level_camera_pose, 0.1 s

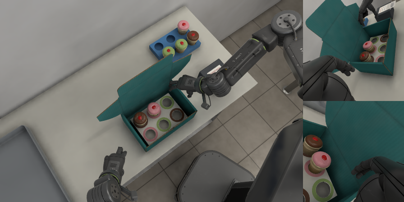R 123 988 387, -13 99 5, -91 -14 38, 69, tips 12 -1 105, 19 80 106, 6 80 105, -8 34 56, -18 33 50. L -99 901 83, 1 100 0, -10 0 -100, 79, tips 13 7 104, 20 -85 106, 5 -85 106, -8 -34 56, -18 -32 50. Base. Camera 1139, 0 94 33, 100 -1 0
R531747347487599505409486538069t500500500i500500500m500500500r500500500l500500500 L475725271501600500490500400079t500500500i500500500m500500500r500500500l500500500 B500500500

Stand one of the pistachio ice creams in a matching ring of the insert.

R547743356487599505409486539069t500501500m499500500 Lr500500499
